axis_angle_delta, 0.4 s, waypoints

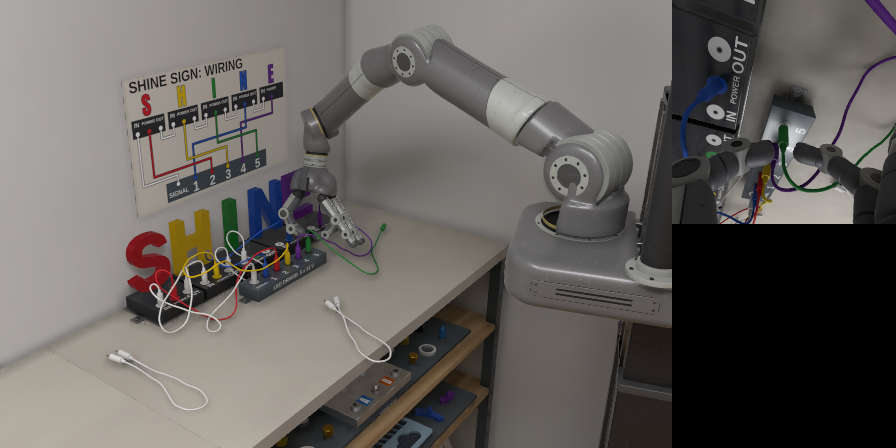R 676 -258 70, 1 26 -96, -100 2 -1, 19, tips 0 -22 158, 30 121 161, 0 20 160, -30 124 158. Base. Camera 58 1248 804, 31 -86 -40, -94 -34 -1

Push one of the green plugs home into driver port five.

position: -0.1 -0.1 0.1; rotation: -0.97 0.22 0.00 3.0; gripper: 1.9; thumb: 0.0 0.1 0.0; index: 0.0 0.4 -0.4; middle: 0.0 0.0 -0.1; ring: 0.0 0.1 -0.1
base: 0.0 0.0 0.0
